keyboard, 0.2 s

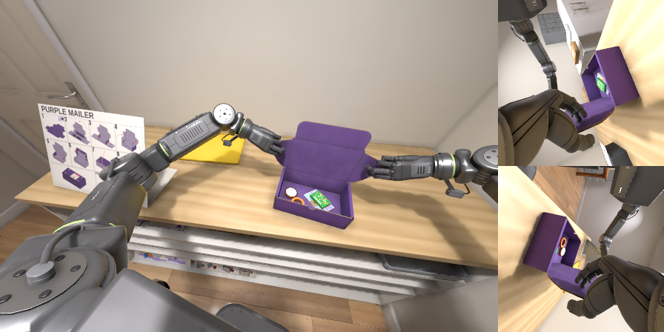R 376 351 352, -29 53 80, -94 0 -35, 28, tips 13 19 104, 20 59 105, 5 59 105, -8 34 55, -18 33 50. L 96 350 451, 73 53 43, -50 0 86, 28, tips 13 -18 104, 20 -59 105, 5 -59 105, -9 -34 55, -18 -33 50. Base. Camera 506, 0 70 72, 100 0 0

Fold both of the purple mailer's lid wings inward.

R> a1 r1 s1 x8 thumb 0 3 0 index 0 -3 0 middle 0 -3 0 L> d1 s2 x8 thumb 0 -2 0 index 0 3 0 middle 0 3 0
